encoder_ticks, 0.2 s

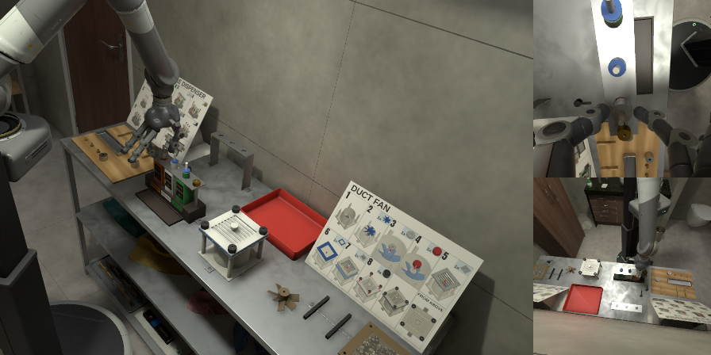R joints 59 39 22 116 -36 35 -161, 420 -312 183, 0 0 -100, -69 72 0, 35, tips 0 -30 176, 30 125 157, 0 27 178, -30 124 157. Torso joints 938. Base. Camera -779 -708 978, 82 2 -57, 11 -99 13
2723,2486,2293,3372,1638,2442,220,35,0,-30,176,30,125,157,0,27,178,-30,124,157,938,0,0,2048

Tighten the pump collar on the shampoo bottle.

2723,2486,2293,3373,1639,2441,222,14,0,-26,175,30,124,157,0,21,178,-30,124,158,938,0,0,2048
